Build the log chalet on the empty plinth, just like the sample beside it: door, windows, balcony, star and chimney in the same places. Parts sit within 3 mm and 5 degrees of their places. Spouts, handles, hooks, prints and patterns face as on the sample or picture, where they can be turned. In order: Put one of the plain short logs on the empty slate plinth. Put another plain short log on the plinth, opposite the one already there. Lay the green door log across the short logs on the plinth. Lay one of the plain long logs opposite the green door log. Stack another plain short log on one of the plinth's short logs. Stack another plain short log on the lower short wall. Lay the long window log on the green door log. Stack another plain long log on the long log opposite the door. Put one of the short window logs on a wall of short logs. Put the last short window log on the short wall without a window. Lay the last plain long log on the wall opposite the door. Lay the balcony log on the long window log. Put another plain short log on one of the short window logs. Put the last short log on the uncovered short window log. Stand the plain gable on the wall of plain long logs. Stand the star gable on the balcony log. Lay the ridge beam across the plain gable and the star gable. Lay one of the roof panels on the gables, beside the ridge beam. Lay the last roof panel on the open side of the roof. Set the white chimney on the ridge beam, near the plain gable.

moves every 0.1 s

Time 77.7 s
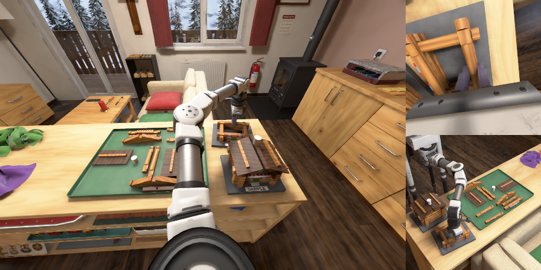C541 R547613406500600500510500599019e490557335

hold
R500501500500500500514
hold
hold
hold
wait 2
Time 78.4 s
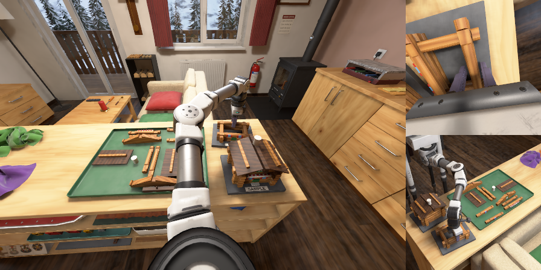C541 R547613406500600500510500599033e490557335

R500497500
R500488501
R496477500
R478475500
R456480499500499500467
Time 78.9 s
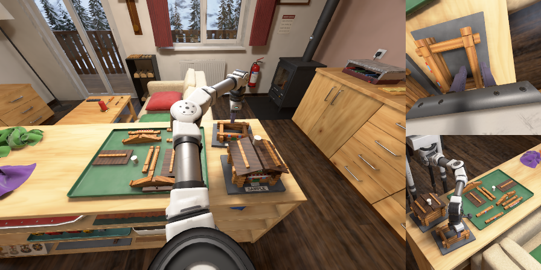C541 R541605406500600500510500599033e488554335

R441491500
R438499499500498500500
R438505499500498500500
R437506498499498500500
R437507498499498500500e463505485
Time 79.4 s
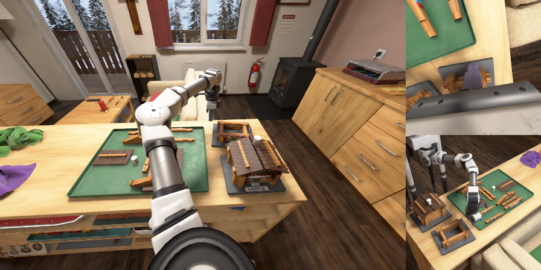C541 R511605406500600500507500600000e467552328

R437507499500498500500e465507485
R438507499500498500500
R438507499500498500500
R439508499500498500500
R442510499500498500500
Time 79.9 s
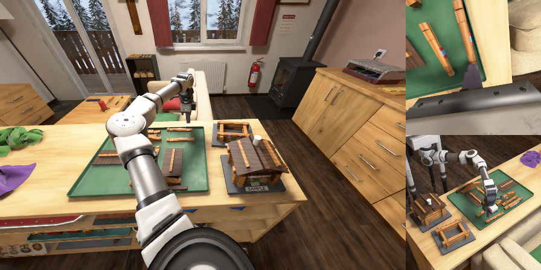C541 R480609406501600500503500600000e451554321

R455513499
R470514499
R486510500
R495503500
hold
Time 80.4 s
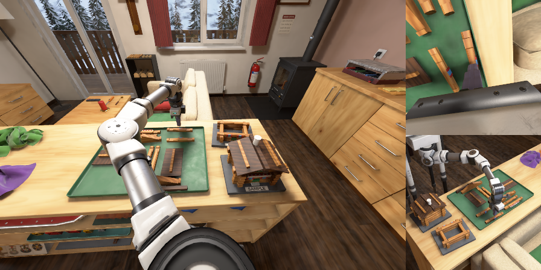C541 R469613406501600500503500600000e446557318

hold
hold
R493504500
R486508500
R482511499
R486510499
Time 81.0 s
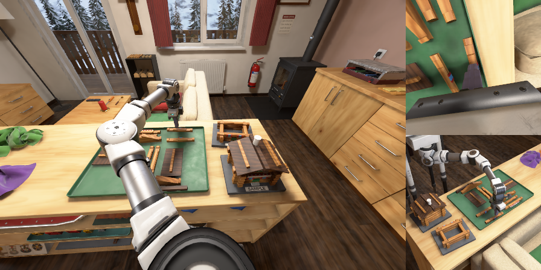C541 R464616406501600500503500600000e445558317

R492511500
R497511500
R499509500
R500505499500499501500
R500503496500495501500
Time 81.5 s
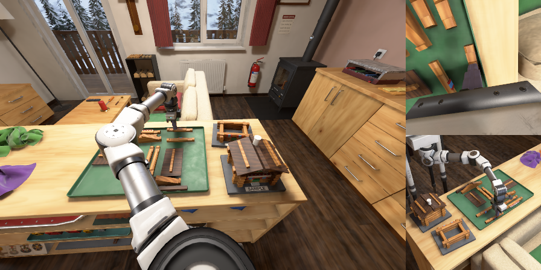C541 R462620406500600501502499600000e444560317

R500503492500490500500
R500503489500487500500
R500503489500487500500
R500503493499492500500
R500502497
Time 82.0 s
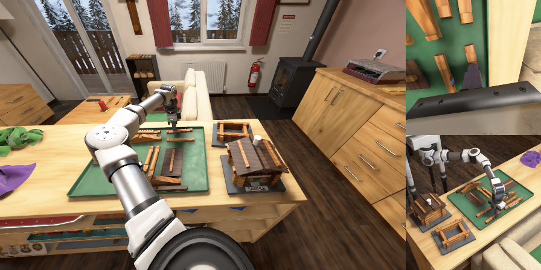C541 R462620402500600501485499599000e440559313

R500498499
R501494500500500500528
R507489502
R514488503
R518488504
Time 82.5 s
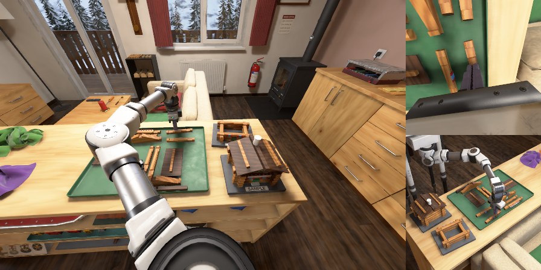C541 R465616402500600501485499599009e442557314

R515489503500501500500
R509492502
hold
hold
hold
R499508500
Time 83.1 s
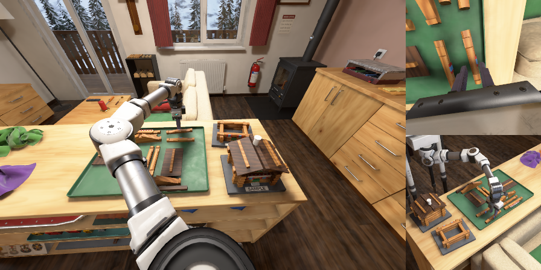C541 R469613403500600501486499599028e444556315

R499515500
R499520500
R500519500
R500516500
R500513500500500500485
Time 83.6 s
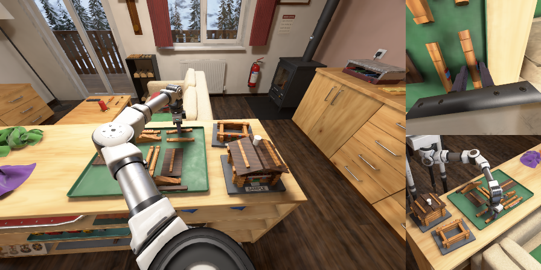C541 R469621403500600501485499599028e443559316

R500508500
R500505499
hold
hold
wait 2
R500502500499500500490
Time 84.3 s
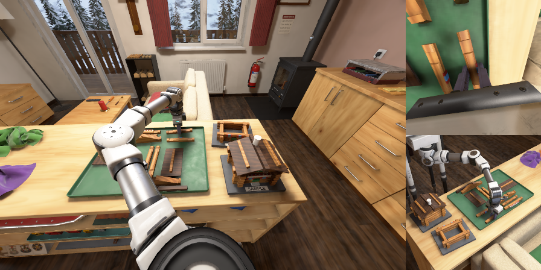C541 R468623403500600501485499599021e443560316

hold
hold
R500489500
R503477500
R515463499501503500500
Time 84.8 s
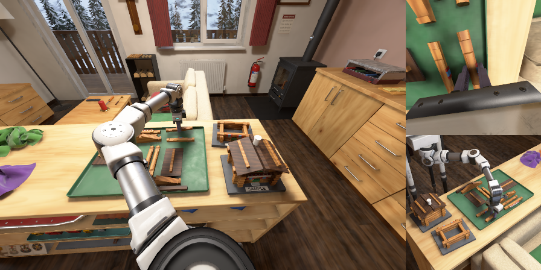C541 R469618403500600500486500599021e443558316

R530461497500508500500
R543469496500517500500
R550480496500526500500
R551489495500531499500
R551492495499533499500
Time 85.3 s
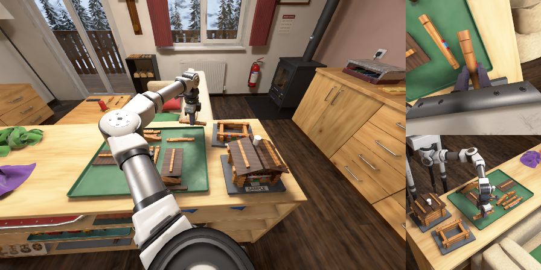C541 R491606400501600501523499597021e449552319

R551494494499532500500
R552494494500532500500
R551493495500532499500
R551493495500532499500
R551493495500532500500
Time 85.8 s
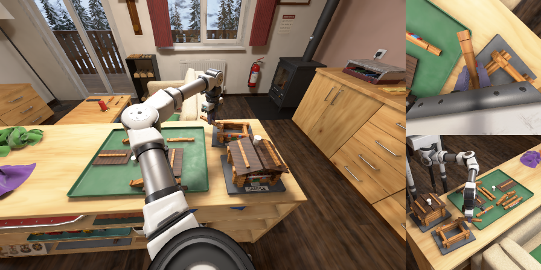C541 R517603397501600500572499570021e460551325

R551493495500532500500
R551493495500532500500
R551494495500532499500
R551494495501532499500
R551495495501532500500
